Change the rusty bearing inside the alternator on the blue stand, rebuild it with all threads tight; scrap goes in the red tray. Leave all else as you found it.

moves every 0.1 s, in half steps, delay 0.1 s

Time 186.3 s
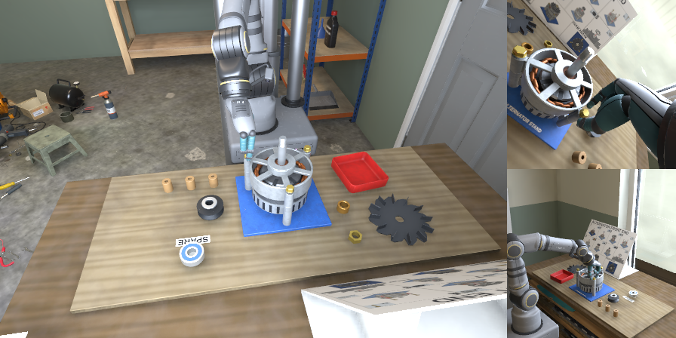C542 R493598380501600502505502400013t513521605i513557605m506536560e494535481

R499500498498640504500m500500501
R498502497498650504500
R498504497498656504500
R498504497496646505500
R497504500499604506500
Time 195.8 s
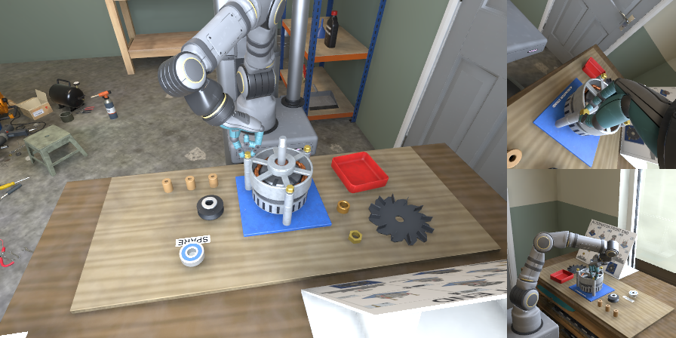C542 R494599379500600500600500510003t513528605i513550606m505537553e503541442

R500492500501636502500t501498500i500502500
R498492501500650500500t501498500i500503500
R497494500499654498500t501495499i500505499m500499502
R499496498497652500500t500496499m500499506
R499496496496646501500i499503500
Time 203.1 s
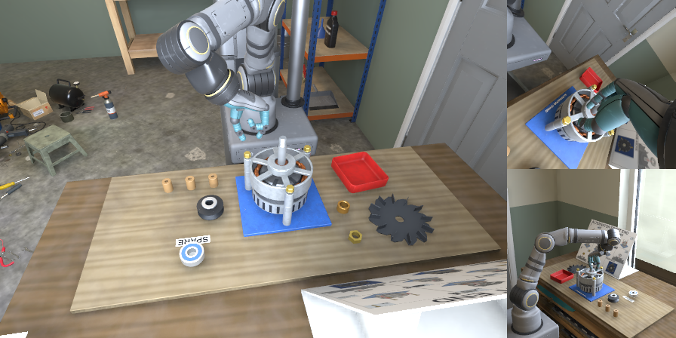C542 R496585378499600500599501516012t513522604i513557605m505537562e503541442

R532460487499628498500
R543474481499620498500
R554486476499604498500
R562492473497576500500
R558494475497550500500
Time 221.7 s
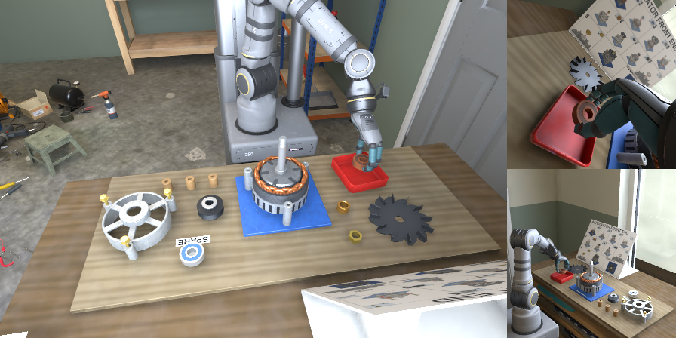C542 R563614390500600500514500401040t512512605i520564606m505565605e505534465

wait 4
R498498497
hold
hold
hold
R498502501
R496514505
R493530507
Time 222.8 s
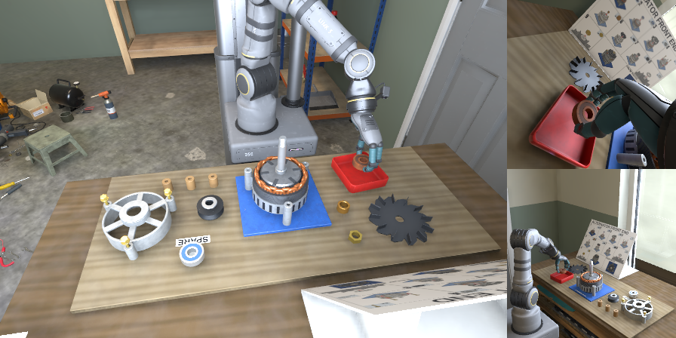C542 R563614390500600500514500401040t512512605i520564606m505565605e505534465

R495540506
R495542504
R498536501
R497528500m501493499
R497518500
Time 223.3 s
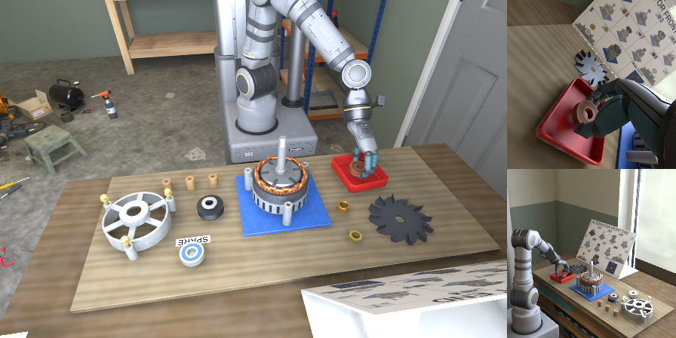C542 R563621391500600500514500401040t512512605i520564606m505565605e507535463

hold
hold
hold
hold
Rt501507499i499496499m500496499
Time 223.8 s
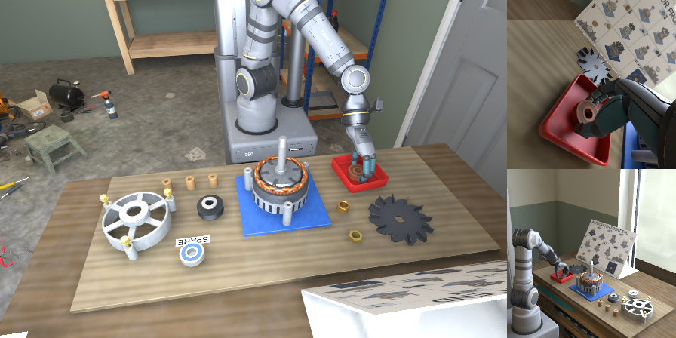C542 R562624391500600500514500401041t512511604i520564605m506565606e507535462

Rt501500500i500499500m500499500
Rt500499500i500501500m500501500
Rt500499500i500502500m500502500
Rt500499500i500503500m500503500
Rt500498500i500503500m500503500
Rt500492500i500509500m500508500
Rt500492500i500510500m500509500
Rt500494500
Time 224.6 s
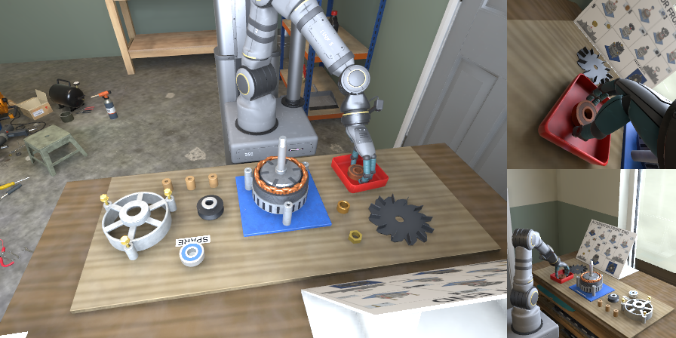C542 R562624391500600500514500401053t512505605i520571606m506572606e507535462

Rt500498500
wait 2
Rm499501500
R499498498m499501499
R499484498
R499462498
R494436495
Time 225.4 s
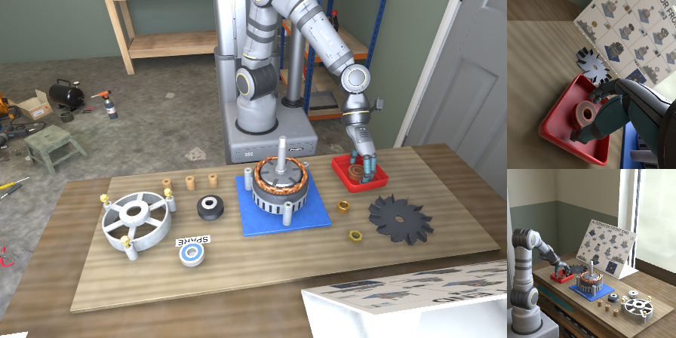C542 R562623391500600500514500401062t512502605i520577606m505577605e507535463

R484414492
R465404479
R443404465
R422408453
R410410447
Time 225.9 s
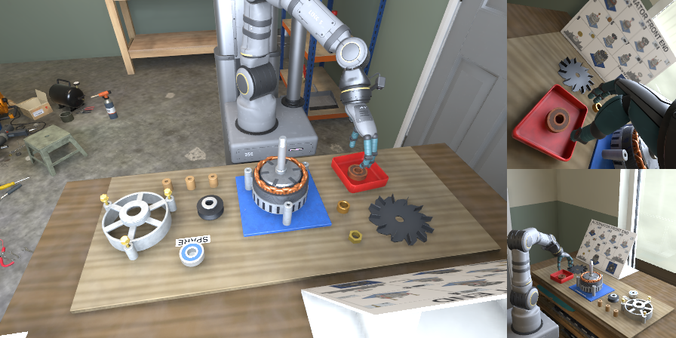C542 R557606388500600500514500401063t512502605i520577606m505577605e502534469

R405408443
R403408442
R402410443
R401414441
R397424439
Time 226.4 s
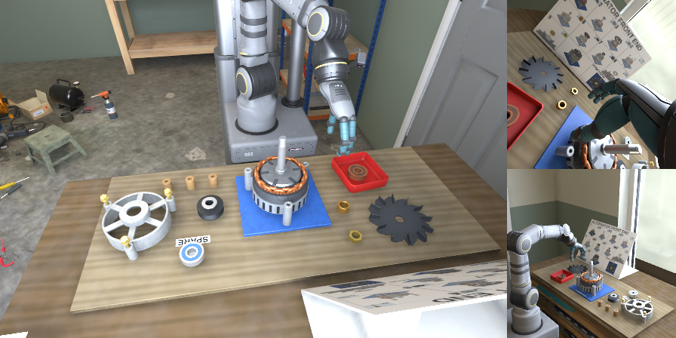C542 R538587376500600500514500401063t512502605i520577606m505577605e498534472

R390438434
R384460431
R380482429
R380508429
R382530430
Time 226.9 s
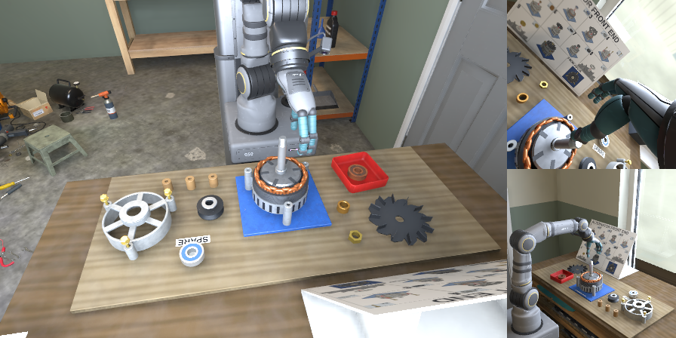C542 R515578363500600501514500401063t512502605i520577606m505577605e498534467

R386552432
R391568435
R397580439498500501500
R399584439e506524419
R401588441
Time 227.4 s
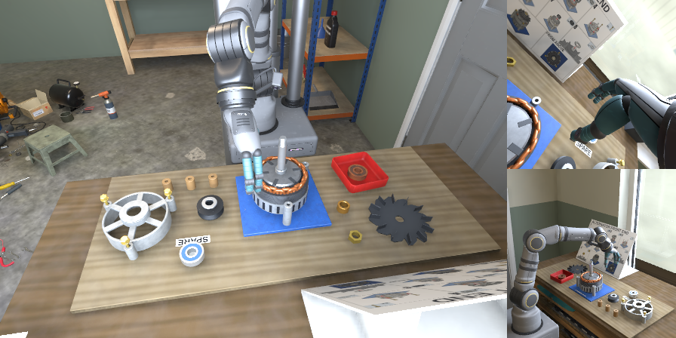C542 R493589350500600501514501401063t512502605i520577606m505577605e500536453

R401586441
R402586443
R406584445
R418574451
R432560460
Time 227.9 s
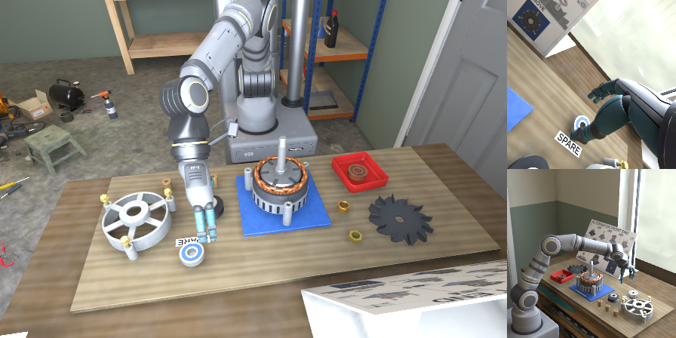C542 R474606338500600500514500401063t512502605i520577606m505577605e498544436

R453542472
hold
hold
hold
hold
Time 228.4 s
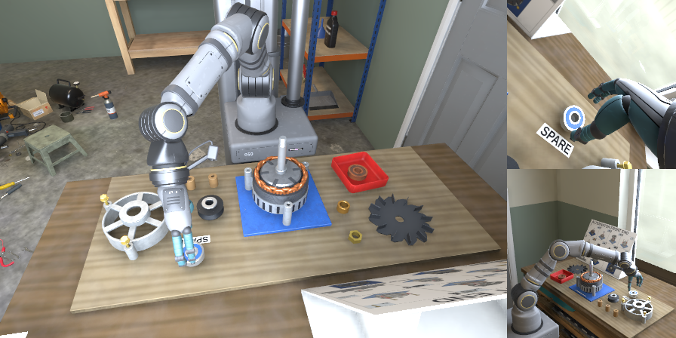C542 R466613334500600500514500401063t512502605i520577606m505577605e493550428

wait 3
R503500500
hold
hold
R500498500
hold
hold
R498514501t500502500m500498500
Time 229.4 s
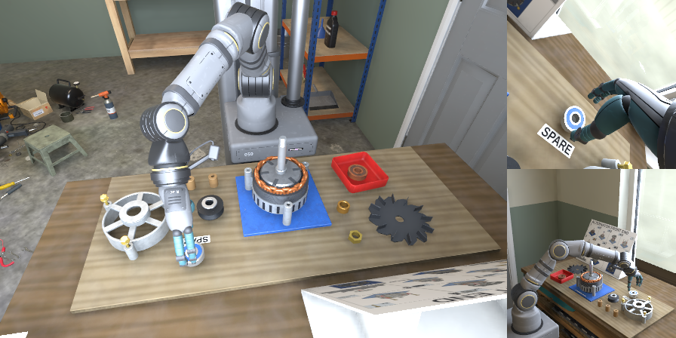C542 R467613334500600500514500401063t512502605i520577606m505577605e494550428

R500528503t501506500i500498500m500496500
R500540503t500502500i499500500m500498500
R500540503t500499500i500500499m500501501
R500536500
R500530500m500501500
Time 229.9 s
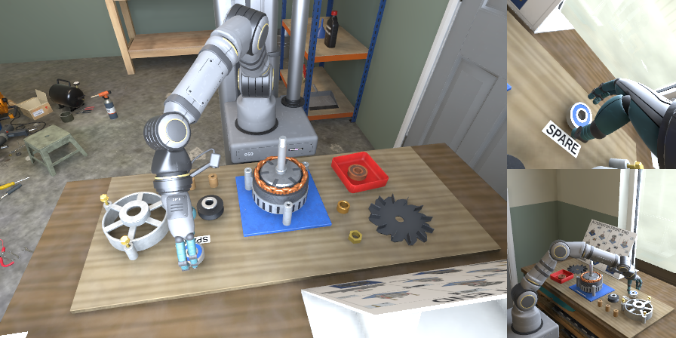C542 R467619334500600500514500401059t513504605i520576605m505576605e493550428

R500520500
Ri500500501
hold
hold
hold
Rt500502500i500498500m500497500
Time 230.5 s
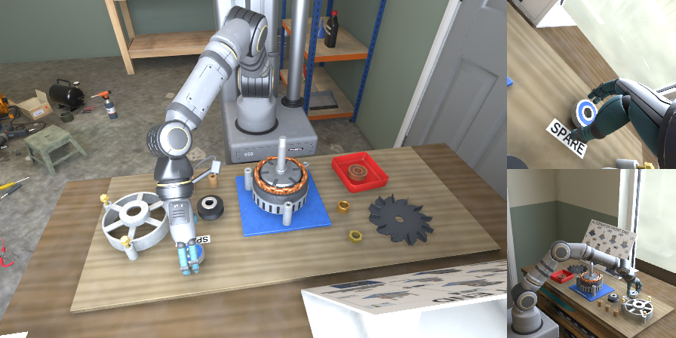C542 R467622334500600500514500401061t513503605i520576606m505576605e493551427

Rt500504500i500497500m500495500
Ri500497500
Rt500504500i500496500m500495500
Rt500504500i500496500m500495500
Rt500504500m500495500
Rt500504500i500496500m500495500
